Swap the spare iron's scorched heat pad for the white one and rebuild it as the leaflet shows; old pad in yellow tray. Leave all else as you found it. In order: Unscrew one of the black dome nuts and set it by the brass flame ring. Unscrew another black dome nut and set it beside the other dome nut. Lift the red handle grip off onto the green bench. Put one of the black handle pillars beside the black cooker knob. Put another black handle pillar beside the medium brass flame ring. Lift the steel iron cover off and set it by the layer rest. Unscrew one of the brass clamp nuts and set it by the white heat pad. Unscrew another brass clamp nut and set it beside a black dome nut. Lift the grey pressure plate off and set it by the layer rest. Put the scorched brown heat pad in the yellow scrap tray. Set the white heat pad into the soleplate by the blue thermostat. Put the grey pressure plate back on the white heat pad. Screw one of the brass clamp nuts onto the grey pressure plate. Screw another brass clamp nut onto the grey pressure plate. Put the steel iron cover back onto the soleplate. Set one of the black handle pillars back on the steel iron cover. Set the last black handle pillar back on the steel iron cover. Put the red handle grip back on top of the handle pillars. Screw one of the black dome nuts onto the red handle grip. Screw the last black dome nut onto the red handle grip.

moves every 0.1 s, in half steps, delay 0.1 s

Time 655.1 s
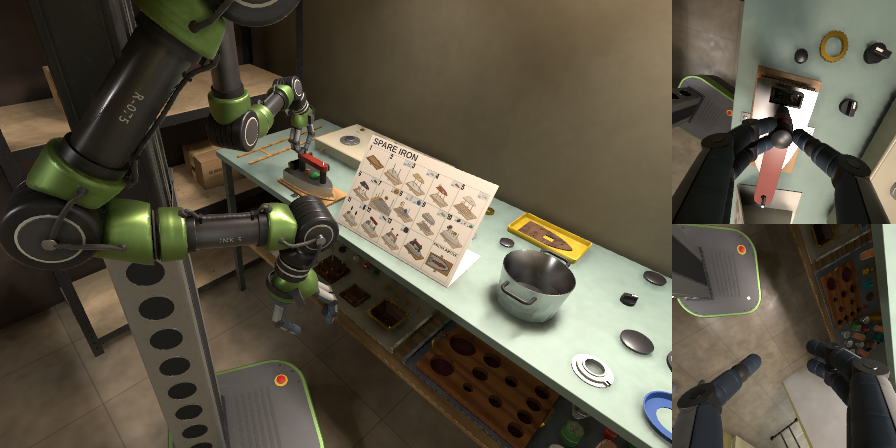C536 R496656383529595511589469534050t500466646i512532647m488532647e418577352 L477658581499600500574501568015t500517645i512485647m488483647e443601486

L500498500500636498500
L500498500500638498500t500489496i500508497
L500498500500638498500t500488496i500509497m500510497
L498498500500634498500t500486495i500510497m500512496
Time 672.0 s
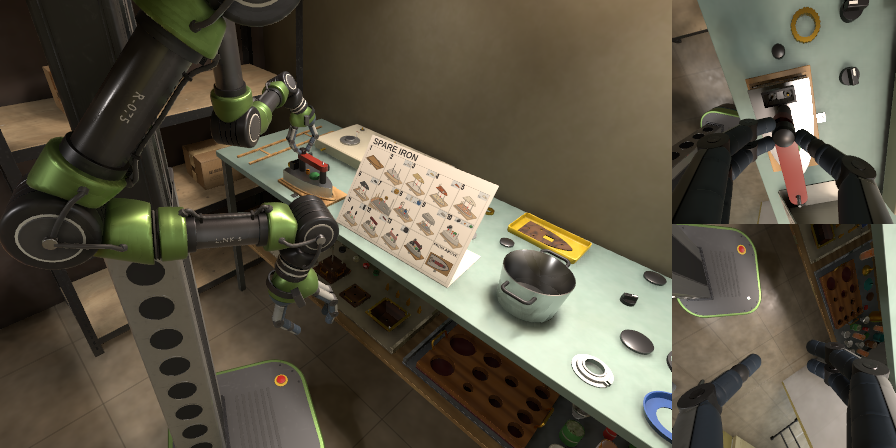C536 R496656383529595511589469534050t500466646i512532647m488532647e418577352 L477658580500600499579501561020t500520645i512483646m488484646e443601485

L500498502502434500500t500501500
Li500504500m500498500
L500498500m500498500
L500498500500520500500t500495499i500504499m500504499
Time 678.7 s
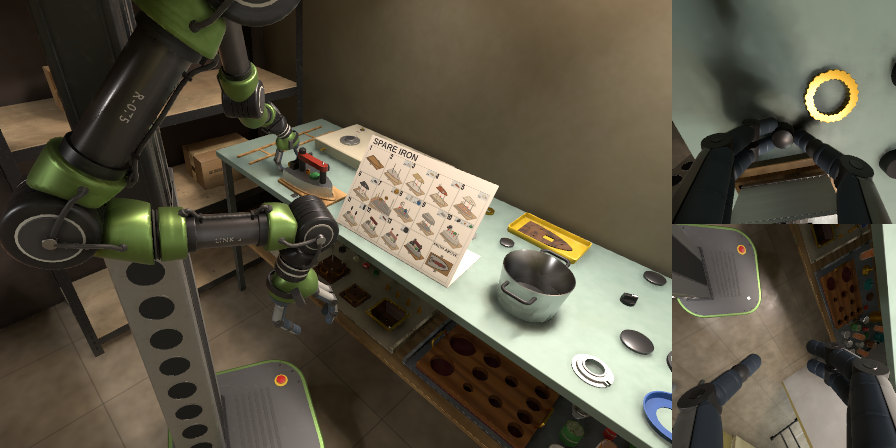C536 R496656384529595511589469534050t500466646i512532647m488532647e418577352 L461690601500600500590500544016t500517645i512484647m488484647e443594517

hold
hold
L500480498
L500458498
L500426498
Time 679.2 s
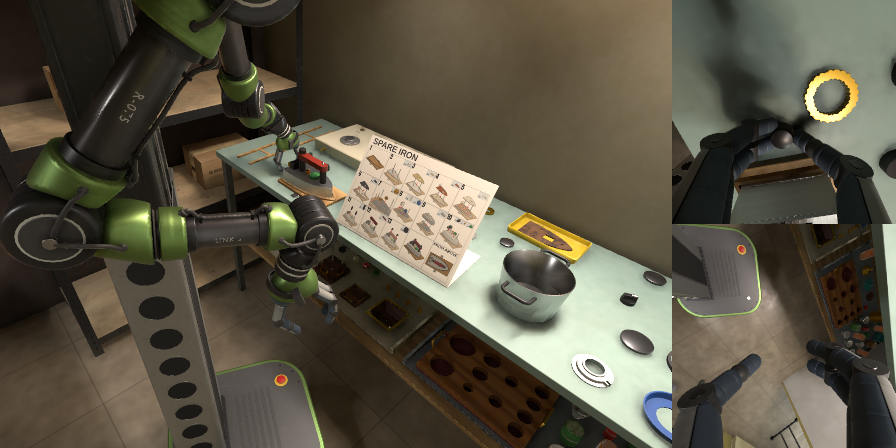C536 R496656384529595511589469534050t500466646i512532647m488532647e418577352 L461689601500600500590500544016t500517644i512484646m488484646e443595515

L502402496
L509382488500498500500
L517376477500496500500
L530380460498492502500
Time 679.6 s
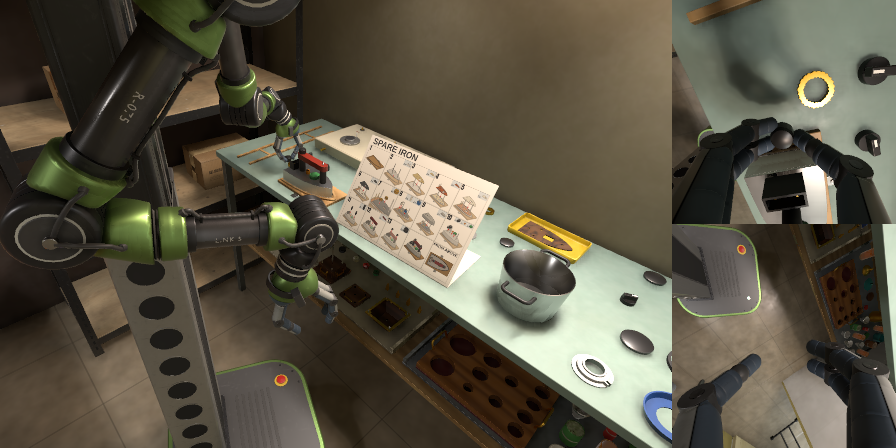C536 R496656384529595511589469534050t500466646i512532647m488532647e418577352 L462674601500600501590500544016t500517644i512484646m488484646e443597509

L545392446498490502500
L560410429498486500500
L570428418500484500500
L579448406500482500500
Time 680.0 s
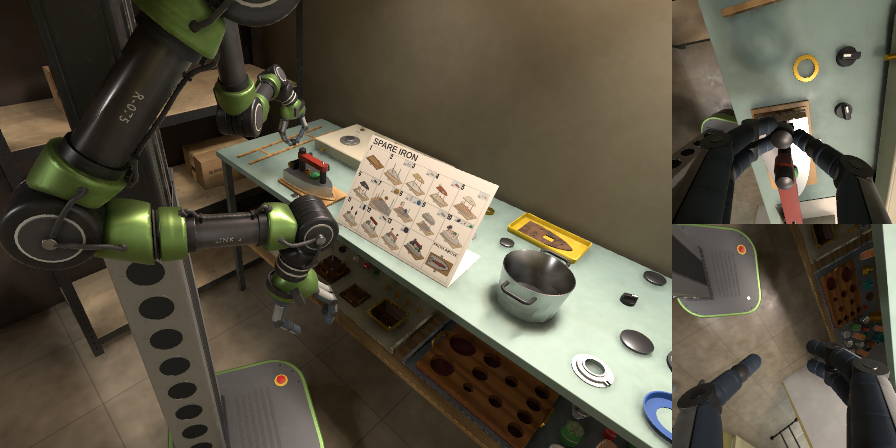C536 R496656384529595511589469534050t500466646i512532647m488532647e418577352 L470654591500600500587500550016t500517644i512484646m488484646e444600495

L583464402500480500500
L585478398498480498500
L583490400498480498500
L581500404500480498500
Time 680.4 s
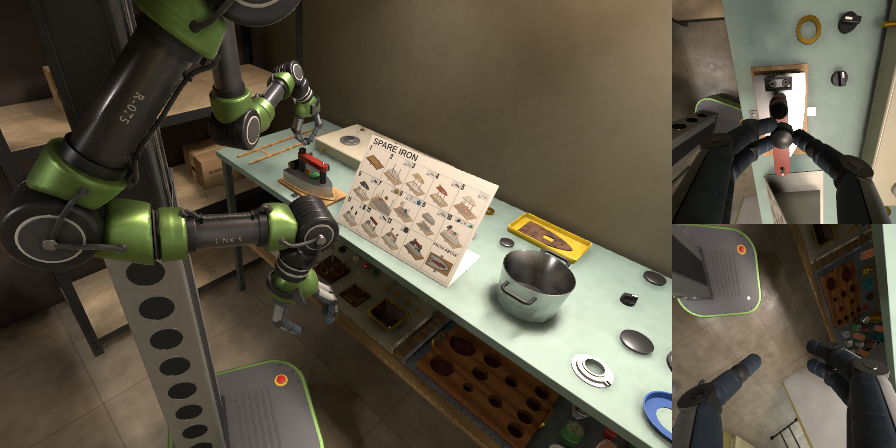C536 R496656383529595511589469534050t500466646i512532647m488532647e418577352 L483648576499600500581501559016t500517644i512484646m488484646e443601484

L573508414500482500500
L558508431500486500500
L541508452498490498500
L521506473
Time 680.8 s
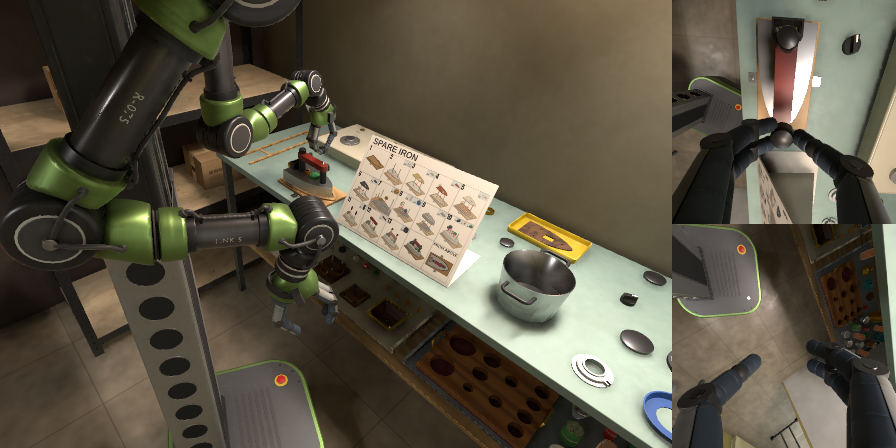C536 R496656383529595511589469534050t500466646i512532647m488532647e418577352 L497648560499600500574501568016t500517644i512484646m488484646e438601475

hold
L502500498
L500500500500500500500
hold
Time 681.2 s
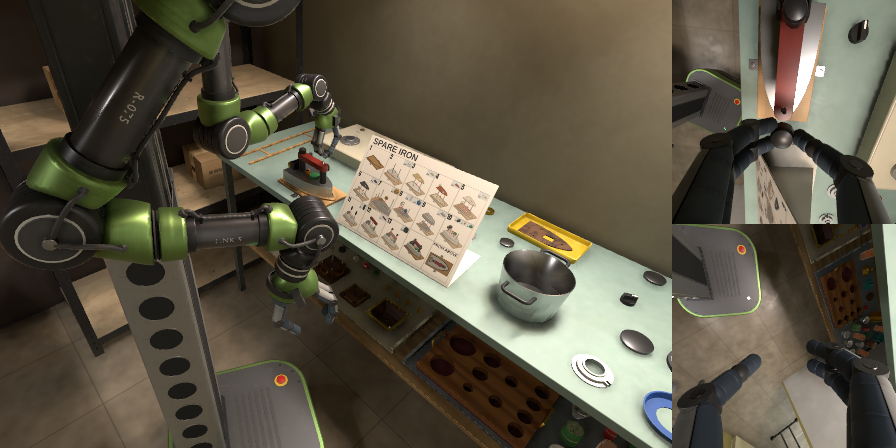C536 R496656383529595511589469534050t500466646i512532647m488532647e418577352 L499649557500600500572500569016t500517644i512484646m488484646e438601475

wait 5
L498500502
hold
hold
hold
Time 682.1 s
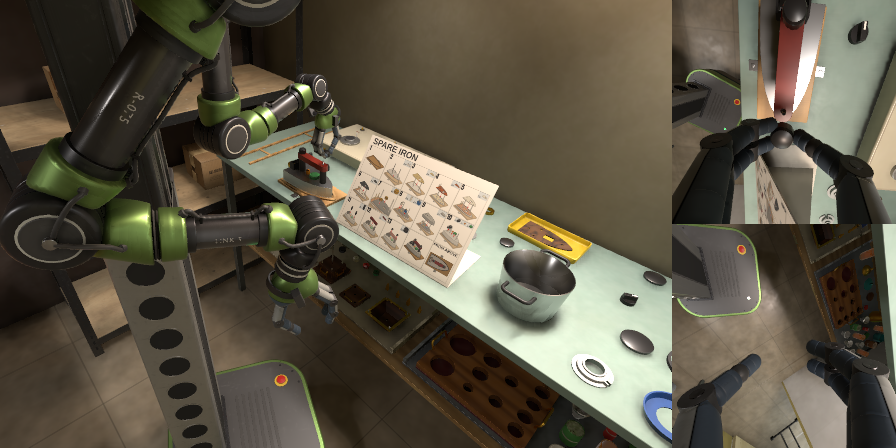C536 R496656383529595511589469534050t500466646i512532647m488532647e418577352 L498649558500600500572500569016t500517644i512484646m488484646e438601475

L494510506
L487520511502500500500
L485526515
L487522511
L494516508
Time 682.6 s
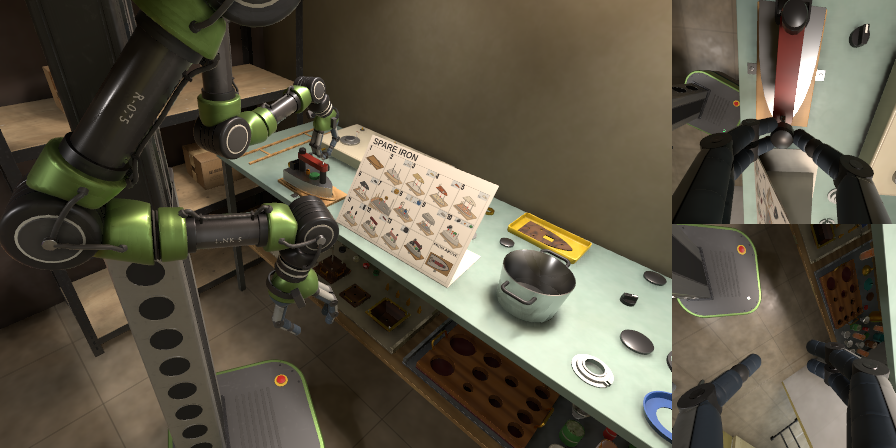C536 R496656383529595511589469534050t500466646i512532647m488532647e418577352 L497652560500600500572500569016t500517644i512484646m488484646e438601475

L498510502
L500508500
L500508500
L498508500
